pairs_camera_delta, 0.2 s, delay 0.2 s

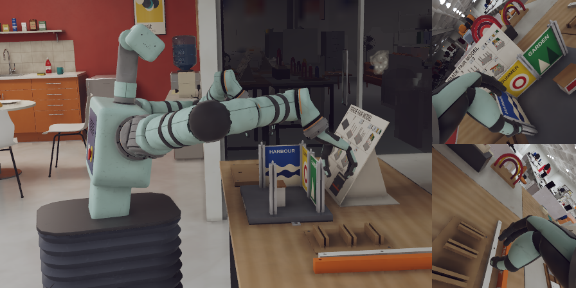R 307 73 1401, 3 98 20, 97 2 -25, 31, tips 10 18 104, 18 61 105, 3 62 106. L 142 -34 1820, 9 98 18, -100 9 -3, 61, tips 9 -3 104, 18 -77 105, 3 -77 105. Base. Camera 1413, -3 -98 -20

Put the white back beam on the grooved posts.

R: position x=+22 y=+33 z=-14 rotation rx=+0.5 ry=+16.3 rz=+3.2 grip=-1 thumb thumb_x=+0 thumb_y=+0 thumb_z=+0 index index_x=+0 index_y=+0 index_z=+0 middle middle_x=+0 middle_y=+0 middle_z=+0 | L: position x=-32 y=-32 z=+91 rotation rx=+0.7 ry=-1.0 rz=+1.1 thumb thumb_x=+0 thumb_y=+0 thumb_z=+0 index index_x=+0 index_y=-1 index_z=+0 middle middle_x=+0 middle_y=+0 middle_z=+0
